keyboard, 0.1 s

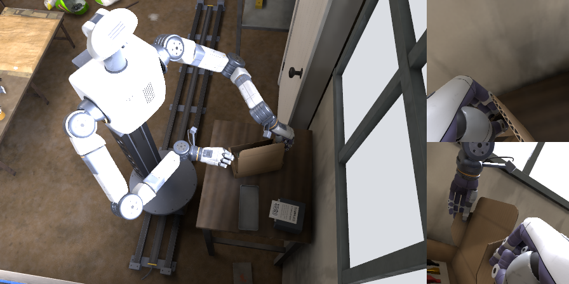R 39 1289 604, 74 67 -1, 64 -72 -25, 0, tips 21 44 80, 17 49 124, 6 43 74, -10 41 66, -22 39 60. L 264 1274 642, 3 96 -28, -100 4 2, 0, tips 15 -41 124, 20 -54 125, 4 -53 125, -13 -52 121, -27 -51 110. Base. Camera 1435, -3 88 47, 100 3 0

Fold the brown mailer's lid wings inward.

R> d1 f1 w1 index 0 1 1 L> a1 q3 j1
